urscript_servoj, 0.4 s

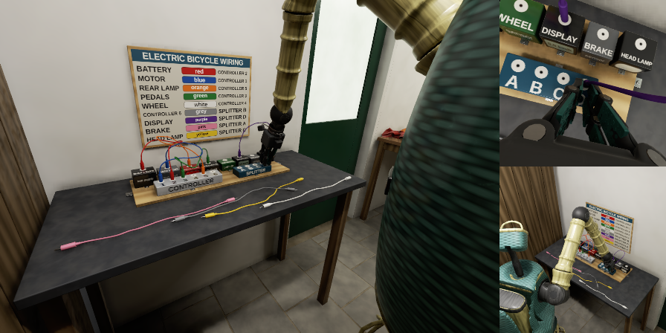R joints 134 3 -19 119 -62 10 72, 688 -427 69, 34 -14 -93, -38 -93 0, 12. Torso joints 657. Base. Camera 194 378 408, 54 -75 -37, -80 -59 3
servoj([2.3443, 0.0457, -0.3394, 2.0685, -1.0875, 0.1737, 1.2627])
rq_move(229)
set_torso([0.657])
set_base([0.000, 0.000, 0.0000])

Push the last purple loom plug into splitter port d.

servoj([2.3435, 0.0469, -0.3385, 2.0671, -1.0878, 0.1724, 1.2627])
rq_move(195)
set_base([0.000, 0.000, 0.0001])
